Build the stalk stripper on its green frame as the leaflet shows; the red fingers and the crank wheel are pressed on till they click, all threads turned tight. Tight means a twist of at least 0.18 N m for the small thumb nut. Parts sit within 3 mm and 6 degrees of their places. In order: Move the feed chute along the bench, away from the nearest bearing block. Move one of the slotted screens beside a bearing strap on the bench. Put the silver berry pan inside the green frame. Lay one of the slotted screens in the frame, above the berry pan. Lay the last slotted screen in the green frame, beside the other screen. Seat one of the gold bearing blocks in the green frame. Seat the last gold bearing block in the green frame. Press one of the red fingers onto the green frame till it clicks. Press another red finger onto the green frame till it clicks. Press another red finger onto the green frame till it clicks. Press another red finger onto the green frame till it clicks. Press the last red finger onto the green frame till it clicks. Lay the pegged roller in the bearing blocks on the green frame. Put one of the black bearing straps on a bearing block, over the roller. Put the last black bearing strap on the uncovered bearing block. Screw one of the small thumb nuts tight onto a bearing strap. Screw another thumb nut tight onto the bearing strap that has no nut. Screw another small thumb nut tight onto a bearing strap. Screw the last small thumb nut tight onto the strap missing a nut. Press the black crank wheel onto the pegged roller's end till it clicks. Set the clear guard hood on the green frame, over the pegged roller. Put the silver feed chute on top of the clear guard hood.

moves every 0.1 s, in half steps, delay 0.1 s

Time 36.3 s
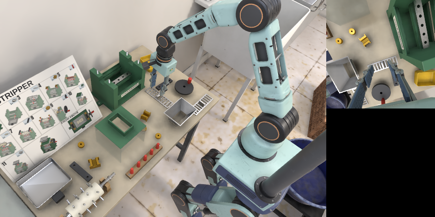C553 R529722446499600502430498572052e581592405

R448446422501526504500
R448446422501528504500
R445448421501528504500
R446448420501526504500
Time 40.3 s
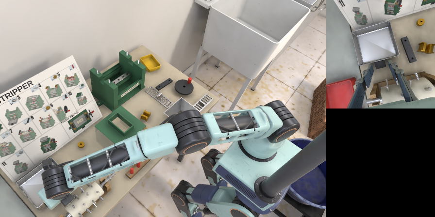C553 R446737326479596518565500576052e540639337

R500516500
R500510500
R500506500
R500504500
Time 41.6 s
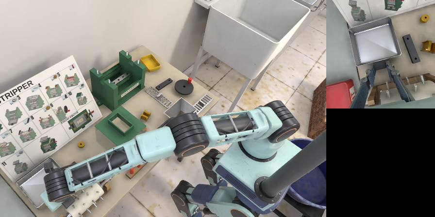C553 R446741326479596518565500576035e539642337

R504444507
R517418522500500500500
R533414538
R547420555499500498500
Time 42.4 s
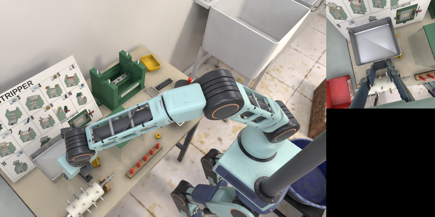C553 R463713345481597516565500576035e555607349

R562448571e553438532
R561448572499500496500e556442533
R563450573
R566456576498500497500
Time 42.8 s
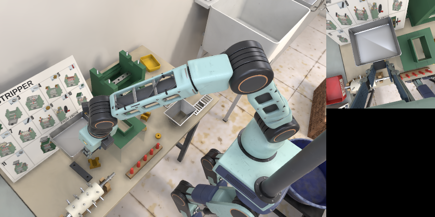C553 R477702361483597515565500576035e567593357

R566464576
R567474578499502496500
R569480581
R570486583501500497500
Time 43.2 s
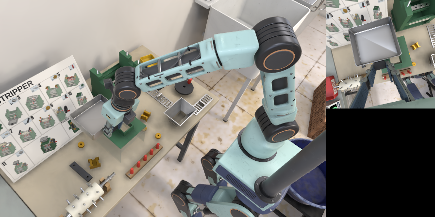C553 R492696378485598513565500576035e580585365

R572488582498500497500
R571492580
R569494581499500496500
R570498583
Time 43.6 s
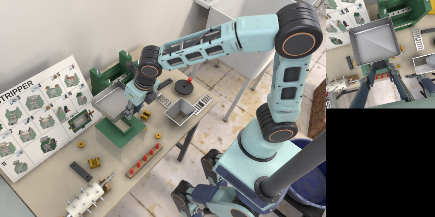C553 R506695394486598511565501576035e588581370

R570502583499502498500
R571512580499502498500
R567524578499500496500
R556552566
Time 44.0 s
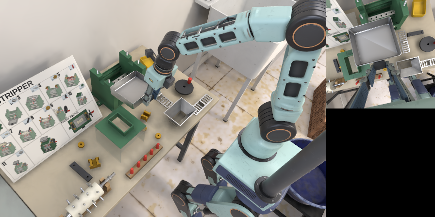C553 R522697411488599510565501576035e596579375

R542576549
R526594528
R512600514
R503590505
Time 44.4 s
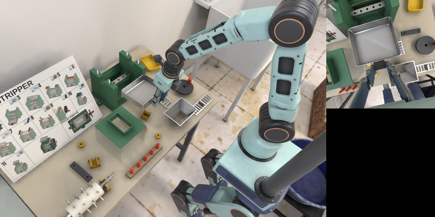C553 R530714421490599509565500576035e590581380

R501574502500500500500
R502550499
R499532498
R499516498
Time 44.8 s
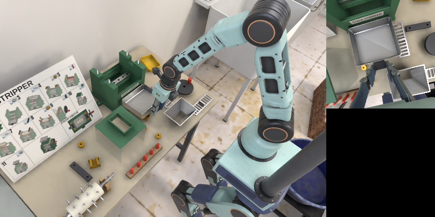C553 R530729421490599509565500576035e578587385

R500510500
R500506500
hold
R500500500
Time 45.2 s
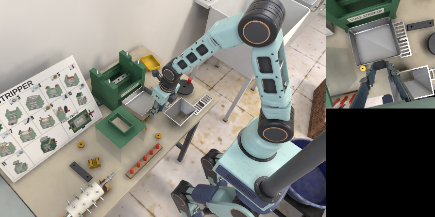C553 R530731421490599509565500576035e576588386

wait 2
R485500513499500498500
R467502527496500498500
R457504536496500498500e468526517
R455504540501500502500e468526514
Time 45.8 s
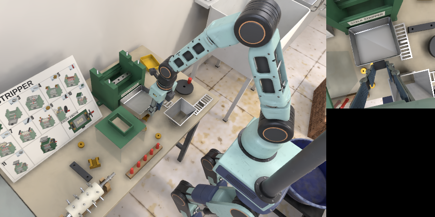C553 R526732425492599507565500576035e571592389

R454506538506500506500
R455512540508502509500
R456514539509500511500
R455514540509500511500
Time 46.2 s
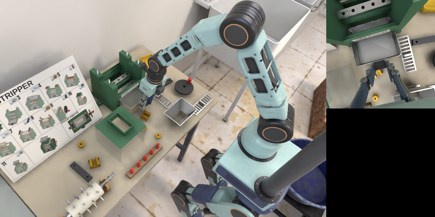C553 R516734434489599510565500576035e566597393

R456510539507500510500
R459506535504500507500
R467504530503500505500
R477502520
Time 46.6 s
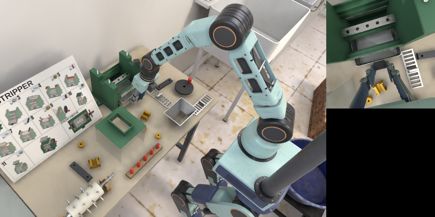C553 R507736441484598514565500576035e562601396

R485500513502500503500
R490498507
R495500503
R498498504
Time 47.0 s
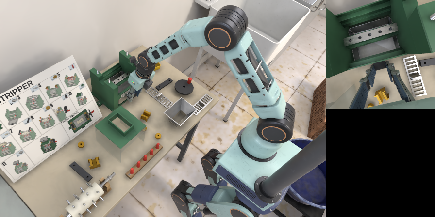C553 R503737444483597515565500576035e561603397

hold
R498498501
hold
hold
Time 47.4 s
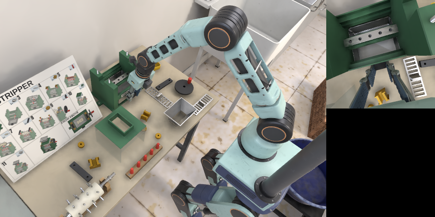C553 R503737445483597515565500576035e560603397

hold
R500502500503500501500
R499506498504500502500
R499510498505500504500
R499510498503500505500
